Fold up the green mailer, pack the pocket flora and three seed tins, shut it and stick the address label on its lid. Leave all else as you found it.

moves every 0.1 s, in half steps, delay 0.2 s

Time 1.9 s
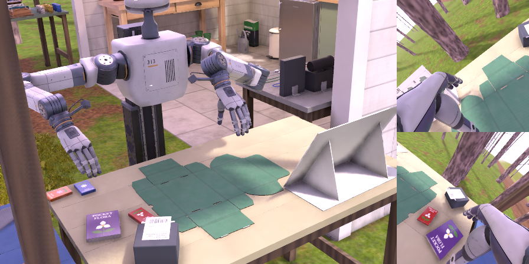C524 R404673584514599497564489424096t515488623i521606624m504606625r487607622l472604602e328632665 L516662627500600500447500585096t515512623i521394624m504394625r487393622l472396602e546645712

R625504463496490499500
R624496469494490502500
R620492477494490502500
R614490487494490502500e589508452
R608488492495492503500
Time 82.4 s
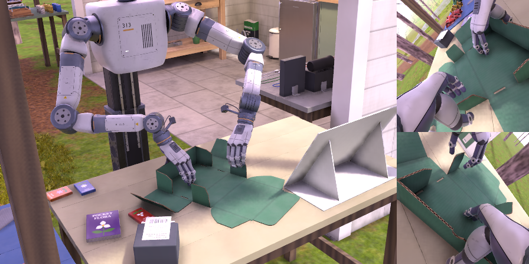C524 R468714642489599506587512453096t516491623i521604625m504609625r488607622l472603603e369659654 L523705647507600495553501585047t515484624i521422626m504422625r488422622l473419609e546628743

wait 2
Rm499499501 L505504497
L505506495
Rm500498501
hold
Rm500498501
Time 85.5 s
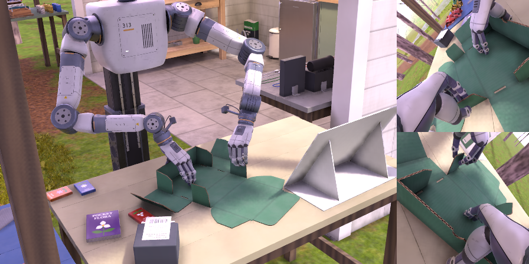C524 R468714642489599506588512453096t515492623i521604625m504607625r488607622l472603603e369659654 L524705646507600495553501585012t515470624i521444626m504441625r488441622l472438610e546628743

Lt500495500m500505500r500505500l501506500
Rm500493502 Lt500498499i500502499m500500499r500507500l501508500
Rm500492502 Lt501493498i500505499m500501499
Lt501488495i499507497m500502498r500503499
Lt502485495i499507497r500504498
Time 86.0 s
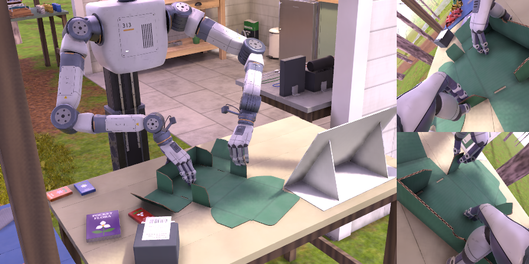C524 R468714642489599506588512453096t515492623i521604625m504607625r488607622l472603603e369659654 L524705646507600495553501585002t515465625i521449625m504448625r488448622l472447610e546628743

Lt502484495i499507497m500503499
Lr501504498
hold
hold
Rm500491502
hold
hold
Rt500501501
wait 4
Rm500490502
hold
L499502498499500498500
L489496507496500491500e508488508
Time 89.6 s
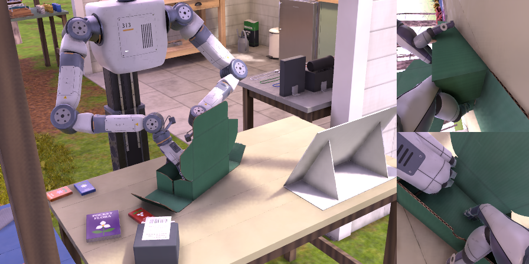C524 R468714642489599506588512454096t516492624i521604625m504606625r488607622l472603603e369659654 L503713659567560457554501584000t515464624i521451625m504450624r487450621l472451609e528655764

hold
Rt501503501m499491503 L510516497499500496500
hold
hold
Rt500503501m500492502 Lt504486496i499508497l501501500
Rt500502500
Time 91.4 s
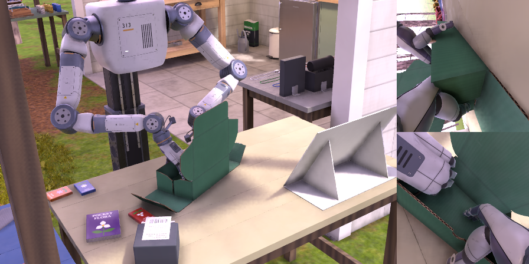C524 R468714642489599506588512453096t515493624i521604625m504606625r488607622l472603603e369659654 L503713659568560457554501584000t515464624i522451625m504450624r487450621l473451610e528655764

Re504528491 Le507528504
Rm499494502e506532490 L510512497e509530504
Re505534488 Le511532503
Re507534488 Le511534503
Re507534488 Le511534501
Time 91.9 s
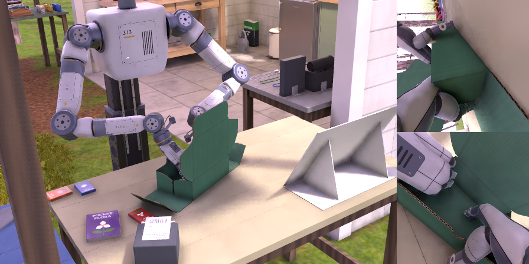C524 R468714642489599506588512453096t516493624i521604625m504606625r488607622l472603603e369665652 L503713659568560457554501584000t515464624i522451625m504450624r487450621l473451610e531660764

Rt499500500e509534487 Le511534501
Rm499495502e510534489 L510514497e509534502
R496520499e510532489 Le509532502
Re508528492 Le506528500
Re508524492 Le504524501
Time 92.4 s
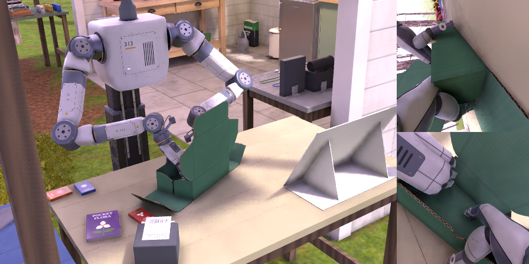C524 R468714642489599506588512453096t516493624i521604625m504606625r488607622l472603603e369674648 L503713659568559456554501584000t515464624i522451625m504450624r487450621l473451610e534668764

Re507520494 L510516497t503486496r501502499l501502499e503520503
Rm500495501 Le501516504
R496522499
hold
Rt501500500
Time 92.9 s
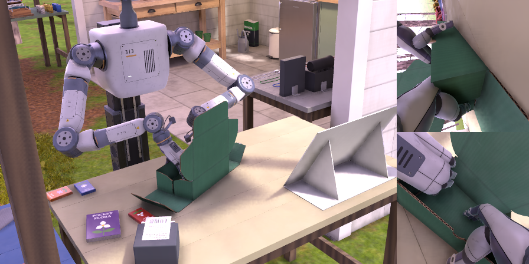C524 R468714642489599506588512453096t515493624i521604625m504606625r488607622l472603603e370679646 L503713659568560457554501584000t515464624i522451625m504450624r488450621l473451609e536673763

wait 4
Rm499495502
hold
hold
hold
Rt499501500
hold
hold
hold
Rt500501501
Rm500496503
Rt501501501
Rt501502500
Rt501501500
Rm500495501
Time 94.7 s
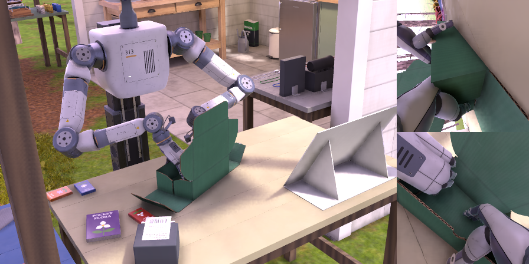C524 R468714642490599506588512453096t516493624i521604625m504607626r488607622l472603603e370679646 L503713659568559457554500584000t515464624i522451625m504450624r488450621l473451609e536673763

R496522499t501502501
Rt500502501
Rt500502500m499496501
Rt500501500
Rt500499499
B500499501
Lt504485495i498508497m501502499r500501500l502501499 B500498503
R493520498504502509500t499501500 L509516496499502496500 B500497505
R491520498504504509500t499500500 L509516494 B500495507
R491520498504506507500 L508516492497504497500r500502499l500500499 B500494509
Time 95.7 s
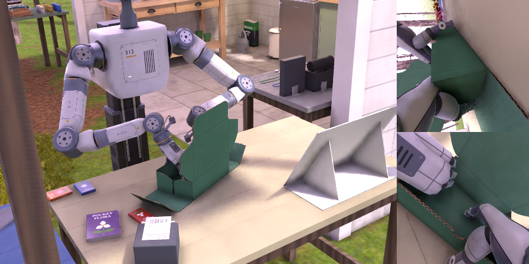C524 R468714642489599506588512454096t516492623i521604625m504606625r488607622l472603603e370679646 L503713659568560457553500585000t515464624i521451625m504450624r488450621l473451609e536673763

R489522499506506507500 L508516490497504497500 B500493512
R489520497506506509500 L508516490499504496500 B500492513
R491520498504506509500 L510516489499504496500 B500490515
R491522496504508507500 L509516487499506496500t504486495l500499500 B500489516
R489522497504508507500 L509516487499508496500 B499489518
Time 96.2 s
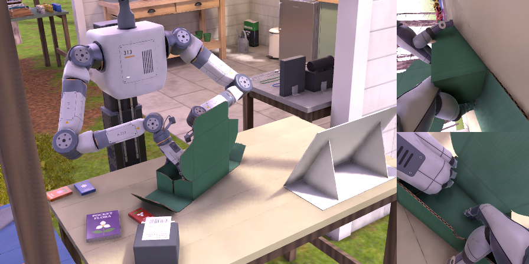C524 R468714642489599506588512453096t515491623i521604625m504607625r488607622l472603603e371680643 L503713659568560457553501585000t515464624i520451625m505450624r487450622l473450608e533673765

R488520495506510509500m500496502 L509516485499508496500 B499488519
R489520497506510509500 L509516485499508496500r501502499l499499501 B499487521
R488520495504510507500 L508516483499508496500 B499486522
R488522495504510507500 L510516483499508496500 B499485523
R488522495504510509500t501501500 L509516481499508496500 B498484523
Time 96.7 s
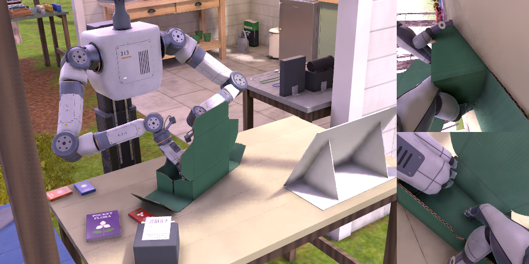C524 R468714642489599506587513453096t515491623i521604625m504606625r488607622l472603603e371680638 L503713659568559456554501584000t515464624i520451625m505450624r487450622l473449609e528671768

R490520494506510509500 L511516480499510496500 B497484524
R488520493506510509500 L509516481499510496500 B498484525
R488522493504510509500 L509516481499510496500 B498484525
R490522492504512507500 L511516479499510496500 B497484526
R490522492504512507500 L511516479499510496500 B496484526
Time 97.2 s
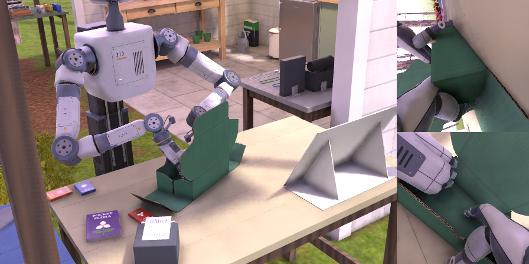C524 R468714642489599506588512454096t516492623i521604625m504607625r488607622l472603603e372681632 L503713659568559457554500584000t515464624i520451625m505450624r488450622l472448609e520669772

R489520490506510509500 L510516477497510497500 B496484526
R492520492506510509500t499500501 L511516479498508499500 B496484525
R492522492504510509500 L511516479499508498500 B496485524
R492522492504510509500t499501500 L511516479499510496500 B496485524
R493522489504510509500m500495502 L511516479499510496500 B496486523
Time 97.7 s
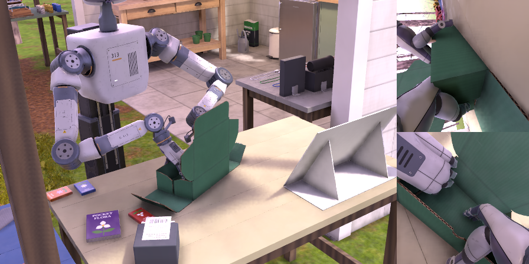C524 R468714642489599506588512454096t516492623i521604625m504607625r488607622l472603603e374681626 L503713659568559457553501585000t515464624i520451625m505450624r488450622l472448609e512667775

R493522489504510509500 L513516478499508496500 B495486522
R494522491504510509500m500495502 L513516480499508496500 B495487521
R492522492506508509500 L511516480498508499500 B496488519
R494522491506508509500 L512516482498508499500 B496489518
R494522491504506509500 L512516482499506496500 B496490517
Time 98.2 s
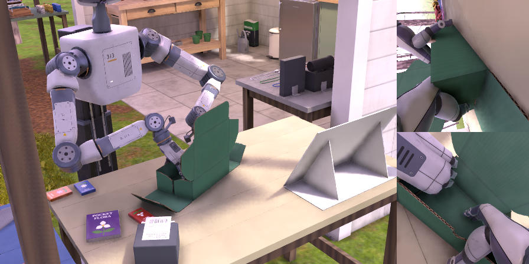C524 R468714642489599505588512453096t515492623i521604625m504607625r488607622l472603603e376682621 L503713659568559457553500585000t515464624i520451625m505450624r488450622l472448609e504665777

R494522493504506509500 L510516485499506496500 B497491516
R494522493504506509500 L510516485 B497492514
R496522493 L511516487499504498500 B497494512
R495522495504504509500t501500500 L512516491499504496500 B497495509
R495522497 L511516493 B498496508
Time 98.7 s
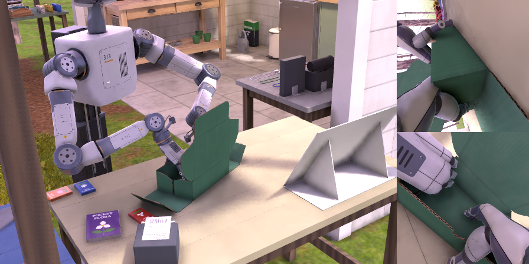C524 R468714642489599506588512454096t515492623i521604625m503606625r488607622l472603603e377682618 L503713659568559457553501585000t515464624i520451625m505450624r488450622l472448609e499663778

R496522499506504509500 L511516495m500503498r500502499l500501500 B499496506
R496522499 L509516496499502498500 B499498504
Rm501495501
R496522501
Rm502494502
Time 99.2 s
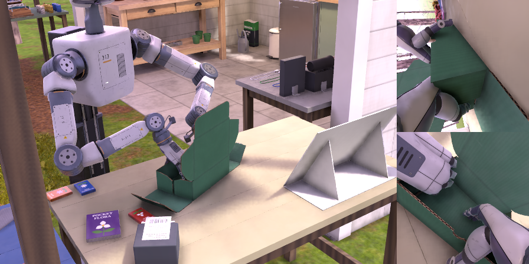C524 R468714642489599506588512453096t516492623i521604625m503606625r488607622l472603603e378682617 L503713659568559457553500585000t515464624i520451625m505450624r488450622l472449609e496662778

hold
R496520501
Rt500501500
hold
Rt499500500
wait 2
R503504497500500500500 L503504497500500500500
hold
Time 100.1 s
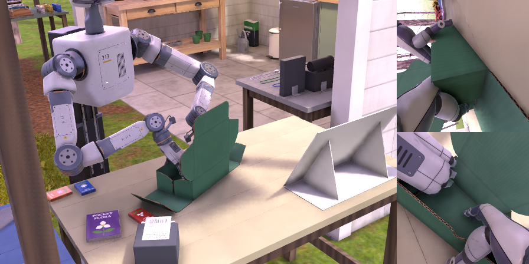C524 R468714642489599506587512453096t516491622i521604625m504607625r488607622l472603603e378682617 L503713660568559457553500585000t515464624i520451625m505450624r488450622l472449609e496662778

R504504499
R500504500m500502499 L502506501
Rm499503499
Rm499503499
Rm499503499
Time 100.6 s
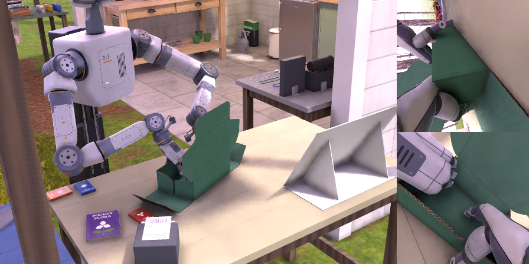C524 R468714642490599505588511453096t515491622i521604625m505603626r488607622l472603603e378682617 L503712659568560457553500585000t515464624i520451625m505450624r488450622l472449609e497661778

Rm499504499
R501502498t500506503i500497501m500498500r500496500l500497502
R502482499t500507502i500488500m500488500r500488500l500490505
R502456499501498502500t500506501i500488500l500490505
R501436502499496498500t500501500i500490499m500488500r500489500l500490504
R496430501498492494500t500497500i500489500m500488500r500489500l500489502
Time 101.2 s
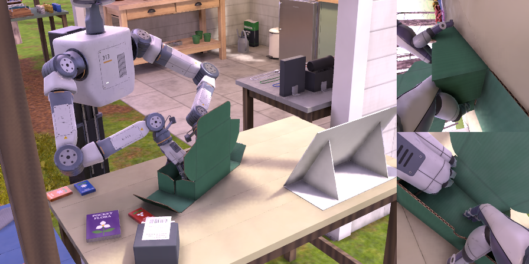C524 R468713642489599506587512453090t515495624i521599626m504601625r488602622l472599605e378682616 L504712659568560457553500585000t515464624i520451625m505450624r488450621l472449609e497661778

R487420497495484487500i500487500m500488500r500489500l500488501
R479408489492474479500i500487500m500488500r500489500l500489500
R470424471493462475500i500488500m500488500r500489500l500489500
R463454452496452478500i500494500m500488500r500488500l500496500
R459478436500446484500t500509501i500498500m500500499r500493500l500498500
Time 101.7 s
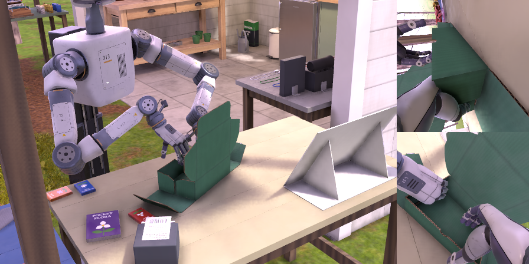C524 R466694641498600502593503463070t515495625i521579625m504581625r488584622l472580609e378677611 L504712659568560457553500585000t515464624i520451625m505450624r488450621l472449609e497661778

R459490430500444485500t500502500i500498500m500498500l500498500e376414446
R460496428502444485500t500510499i500497500m500497500r500497500
R462498425502446485500t500508499i500497500m500496500
R462500419505446486500t500509499m500498500
R463504415505448486500t500512500
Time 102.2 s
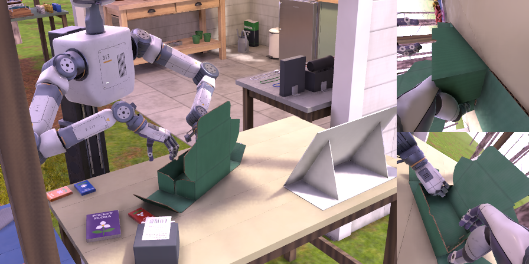C524 R458687628512599502599488504058t515499625i521572625m504573625r488573622l472573609e350659597 L504712659568560457553500585000t515464624i520451625m505450624r488450621l472449609e497661778

R465506408507448486500t499514500
R467510405507448488500t499514500
R471514404509448487500t500507499i500496499m500497499
R471520404509446487500t501513497i500491498m500495499
R477536419509452487500t500503500i500499500m500499500
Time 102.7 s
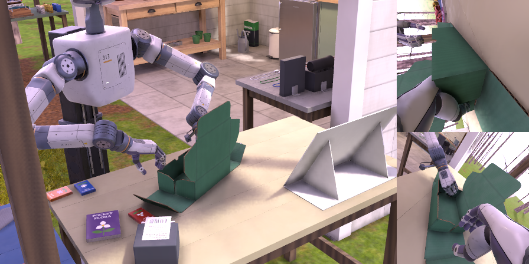C524 R447687605521597514582475551035t515520624i521570625m504570625r488570622l472572610e339647594 L504712659568560457553500585000t515464624i520451625m505450624r488450621l472449609e497661778

R486560446508464492500t501508499i500498500m500499500
R499572480507478496500t500496502i500506502m500503501 Li500508497m500502499l500501500
R510568506i500504501
R516556521
R517550526
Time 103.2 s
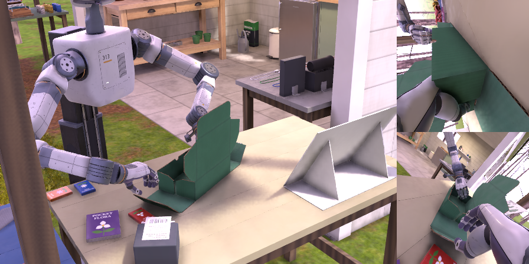C524 R442696589523593528558463573022t516529623i521565625m504567625r488570622l472572610e352657596 L504712659568560457553500585000t515464624i520451625m505450624r488450621l472449609e497661778

R516536521
hold
hold
hold
R507510494496496501500t500506500i500494500m500495500r500494500l500495500
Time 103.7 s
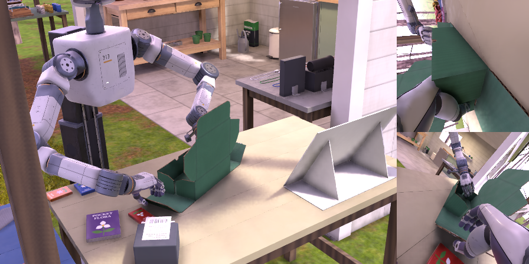C524 R446708593522593530556463574030t515525625i521569626m504569625r488570622l472572610e355662598 L504712659568560457553500585000t515464624i521451625m505450624r488450621l472450609e497661778

R512516489495494503500
R510514491497494503500t500506500i500494500m500495500r500494500l500495500
Rt500505500i500494500m500495500r500494500l500494500
Rt500505500i500494500m500495500r500494500l500494500
Rt500505500i500493500m500495500r500494499l501494500
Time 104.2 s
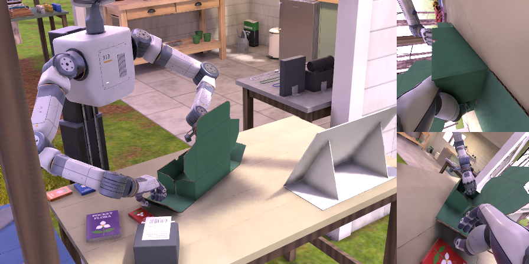C524 R447710592520594528554466576018t515531625i521563626m504564625r488564622l472567610e359663598 L504712659568560457553500585000t515464624i521451625m505450624r488450621l472450609e497661778

Rt500505500i500493500m500495500r500494499l501494500
Rt499505500i500493500m500495500r500495500l500494500
Rt499502500i500497500m500494500r500496500l500494500
R502498501498500501500t500500499i500498499m500494500r500496500l500495500
R510480514493500504500t501508498i500493498m500499499l500493500
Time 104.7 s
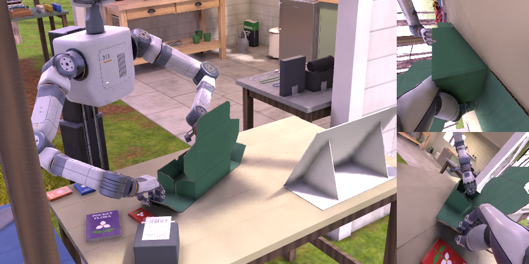C524 R447710592520594528554466577004t515536625i521555627m504556626r488555622l472557610e359663598 L504712659568560457553500585000t515464624i521451625m505450624r488450621l472450609e497661778

R519458526488500509500t502518494i499491497m500498498r500498499
R526442537485500512500t502525491i499489496m500497497r500498499
R530440542483500513500t502523490i499488495m500496497r500497499l501498499
R533440547479500514500t502523491i499488495m500496498
R536446551479500516500l502496498
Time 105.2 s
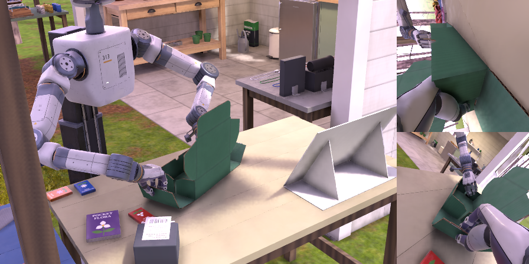C524 R450703596515597521556474579000t515538625i521551626m504553625r488553622l472551610e359660597 L504712659568560457553500585000t515464624i521451625m505450624r488450621l472450609e497661778

R539454556479502516500i498490496m500498500r501496498l502495498e540478487
R543460561481502513500 Lm500501500l500501500
R542470559482502511500
R537480552486502510500r500497499
R523490533493502506500
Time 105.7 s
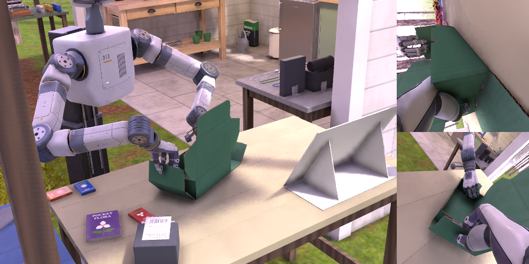C524 R459689610501600500557499582000t515538625i521550626m504552625r488552622l472553610e367654593 L504712659568560457553500585000t516464624i522450625m505450624r488451621l472450609e497661778

hold
Rr501496498
R502504499
hold
hold
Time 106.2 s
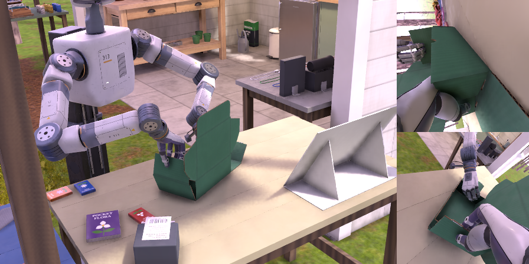C524 R462687615497600495557506582000t515538625i521550626m504552625r487552622l472553610e374654594 L504712659568560458553500585000t516464624i522450625m505450624r488451621l472451609e497661778

R502500499500500500500i499491496
hold
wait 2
R502500499500500500500
hold
hold
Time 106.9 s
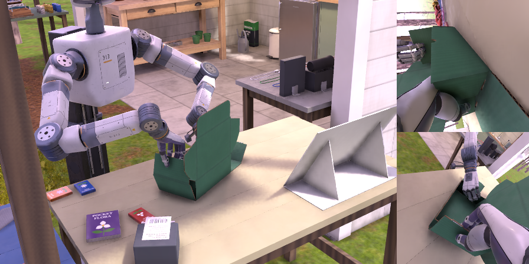C524 R462687615496600495556506582000t515538625i520550625m504552625r488552622l472552610e374654594 L504712659568560457553500585000t516464624i522450625m505450624r488451621l472451609e497661778

hold
Rt502521492i500491497r500497499
Rt501510497i500496499m500499500r500499499l501498499
Rt500499500i500501500m500501500r500501500l500501500
Rt500498500i500504500m500503500r500503500l500502500
Rt500496500i500505500m500505500r500504500l500503500
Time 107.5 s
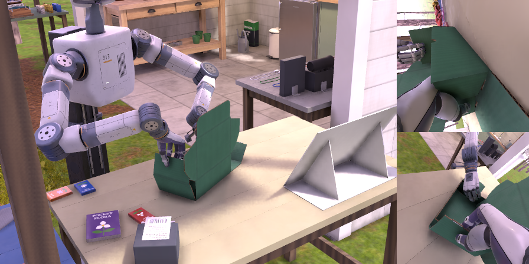C524 R462687615496600495556507583000t515538625i521551626m504552625r487552622l472552610e375654594 L504712659568560457553500585000t516464624i522450625m505450624r488451621l472451609e497661778

Rt500490499i500516499m500513500r500514500l500520500
Rt500476498i500530498m500520500r501519500l500524499
Rt500470497i500528498m500524500r501521500l500522500
Rt500474496m500516500r500514500l501513499
Rt500491499m500509501r500510500l501508499
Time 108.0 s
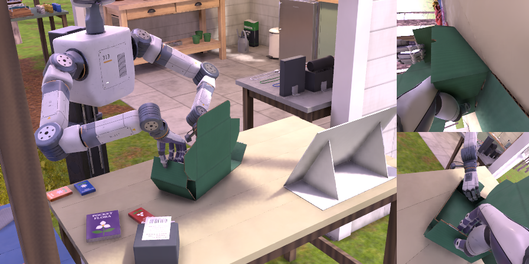C524 R463687615496600495556506582026t515524625i520565626m504565625r487566622l472570611e375654594 L504712659568560457553500585000t516464624i522450625m505450624r488451621l472451609e497661778

Rt500504501i500501500m500503500
Rt500509502r500503500
Rt500509502 Lr500502499
Rt500506501
R499502498t500505500
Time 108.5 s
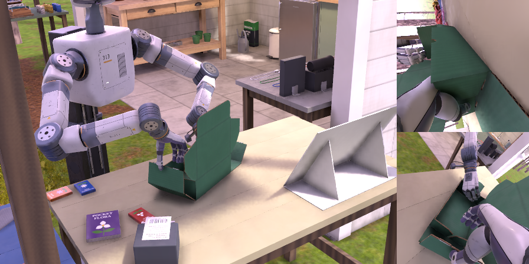C524 R463687615496600495556506582063t515504623i520583625m503582625r488582622l473585609e374654594 L504712659568560457553500585000t516464624i522450625m505450624r488451621l472451609e497661778

R489500480509504494500t500503500
R474496455517508487500
R459494432524508481500t500499500
R455494423529506478500t500498500
R457498424531506477500t500499500
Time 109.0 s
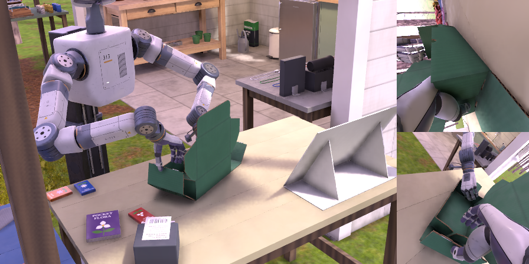C524 R460686611501600500559499581055t515512624i520583625m503583625r488582622l473585609e369654593 L504712659568560457553500585000t516464624i522451625m505450624r488451621l472451609e497661778

R461504432531506477500
R466510441531504477500
R469518446531504475500
R478530456531504475500
R485542467529504476500
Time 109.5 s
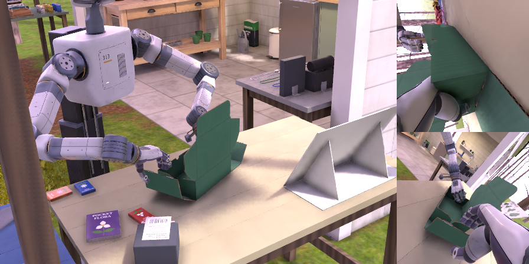C524 R451686596519595524559470574056t515511624i520583625m503583625r488582622l473585609e355655594 L504712659568560457553500585000t516464624i522451625m505450624r488451621l472451609e497661778

R492550477529504476500 Lt503487496i498509496r501502499
R499556488529504476500
R509556504531504475500
R520554520531502475500
R533546539525500479500e545540531
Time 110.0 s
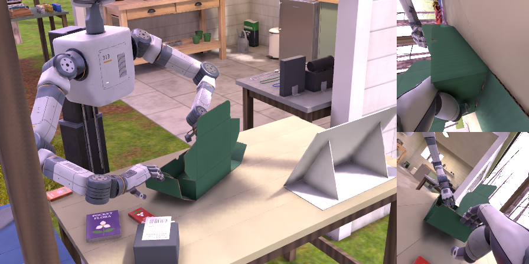C524 R447695587542577548550436558056t515511624i520583625m503583625r488582622l473585609e358665600 L504713659568560457553500585000t515464624i520450625m505450624r488451621l472451609e497661778

R544536557520500482500e539536531
R549518570517500485500e523534533
R550498574513500488500i501500501e508534531
R545478571509500494500e496526524
R541466562503500497500
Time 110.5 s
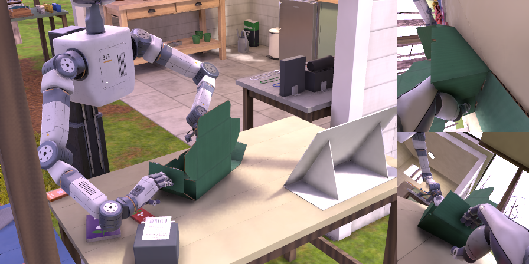C524 R456705599555555562537417541056t515511624i520583625m503583625r488582622l473585609e368675608 L504713659568560457553500585000t515464624i520450625m505450624r488451621l472451609e497661778

R534464551495500503500i500499500
R531474546485500512500i500499500
R526486537476500521500
R522496529471498524500
R518502520469498525500
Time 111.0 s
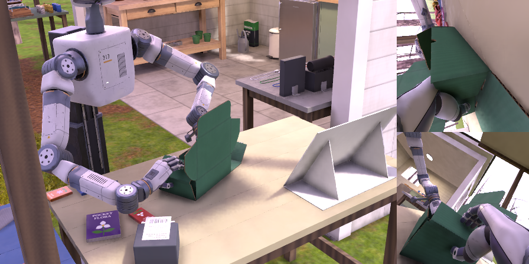C524 R467698614555556562537417542056t515511624i521582626m503583625r488582622l473585609e366679611 L504713659568560457553500585000t515464624i520450625m505450624r488451621l472451609e497661778

R512506515469496525500
R509510512471496524500t500501500e506466469
R509512510471496524500
R509514510469494525500m501500501
R509516510469494525500
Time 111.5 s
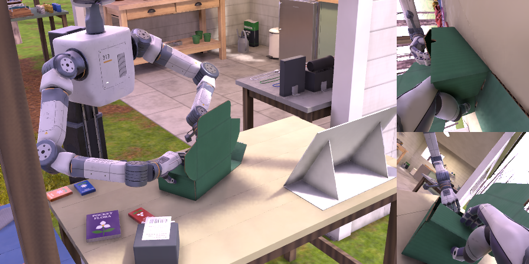C524 R470699619538581545551441562056t515511624i521582626m503583625r488582622l473585609e365672605 L504713659568560457553500585000t515464624i520450625m505450624r488451621l472451609e497661778

R506518509469496525500m501499501
R506520509469496525500i500500499m500499500
R504520507473496522500
R504518507476498519500i500501500
R503512503485498512500m500499500
